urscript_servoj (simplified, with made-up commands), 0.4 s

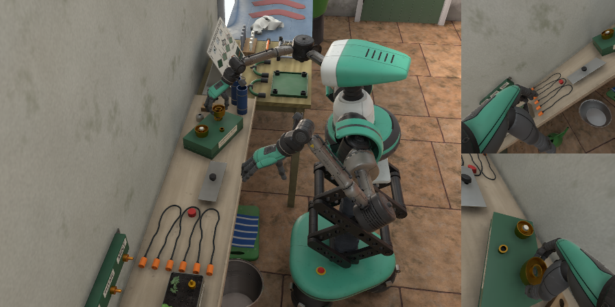R joints 107 54 -96 93 88 -53 10, 613 -192 115, 0 -1 -100, 86 52 0, 53, tips 15 7 124, 24 75 125, 6 75 125, -10 43 56, -22 42 51. L joints 111 102 -53 117 100 -98 17, 351 429 335, 0 0 -100, -100 1 0, 96, tips 15 12 123, 21 -106 124, 4 -106 125, -13 -107 122, -28 -104 102. Torso joints 197. Base. Camera 289 1436 1316, 12 -74 -66, -99 -15 -2
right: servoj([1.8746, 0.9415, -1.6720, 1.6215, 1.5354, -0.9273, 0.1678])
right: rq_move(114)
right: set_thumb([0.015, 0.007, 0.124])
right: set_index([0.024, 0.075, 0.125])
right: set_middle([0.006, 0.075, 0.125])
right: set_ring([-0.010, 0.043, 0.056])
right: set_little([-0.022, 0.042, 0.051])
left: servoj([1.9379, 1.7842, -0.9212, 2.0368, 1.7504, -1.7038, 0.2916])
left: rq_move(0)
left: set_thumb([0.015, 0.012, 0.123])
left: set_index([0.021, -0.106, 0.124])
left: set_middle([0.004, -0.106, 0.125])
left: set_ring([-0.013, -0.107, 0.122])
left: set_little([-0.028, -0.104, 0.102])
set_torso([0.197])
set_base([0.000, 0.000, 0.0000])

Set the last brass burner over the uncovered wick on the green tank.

right: servoj([1.8240, 0.9247, -1.6242, 1.5501, 1.6711, -0.9245, -0.1222])
right: rq_move(153)
right: set_thumb([0.016, 0.030, 0.123])
right: set_index([0.022, 0.063, 0.123])
right: set_middle([0.006, 0.064, 0.123])
set_base([0.000, 0.000, -0.0003])
